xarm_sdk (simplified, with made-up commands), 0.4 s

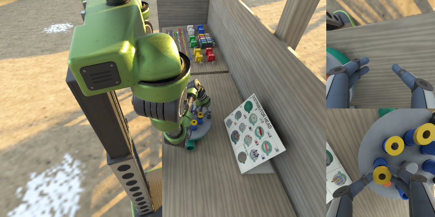R 403 147 1000, -3 2 -100, -87 48 4, 29, tips 0 -22 143, 12 24 146, -12 24 146. L 336 492 967, -1 -1 -100, 48 88 -1, 50, tips 0 34 146, 12 -33 146, -12 -33 147. Base. Camera 16 -561 1888, 13 68 -72, 96 -26 -7
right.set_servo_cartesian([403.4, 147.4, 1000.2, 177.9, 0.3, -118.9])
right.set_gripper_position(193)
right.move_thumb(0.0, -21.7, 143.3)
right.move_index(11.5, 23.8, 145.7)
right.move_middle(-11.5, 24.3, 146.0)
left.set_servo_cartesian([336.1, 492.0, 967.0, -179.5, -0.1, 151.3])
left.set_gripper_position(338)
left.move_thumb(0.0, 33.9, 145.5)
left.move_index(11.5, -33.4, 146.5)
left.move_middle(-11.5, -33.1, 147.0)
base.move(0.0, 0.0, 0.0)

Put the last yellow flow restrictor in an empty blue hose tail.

right.set_servo_cartesian([403.2, 145.8, 991.0, 177.2, 0.4, -118.9])
right.set_gripper_position(95)
right.move_thumb(0.0, 12.2, 126.4)
right.move_index(11.5, -8.2, 131.8)
right.move_middle(-11.5, -8.7, 131.1)
left.set_servo_cartesian([336.2, 491.9, 967.1, -179.6, -0.1, 151.3])
left.set_gripper_position(341)
left.move_thumb(0.0, 34.4, 145.5)
base.move(0.1, 0.0, 0.0)
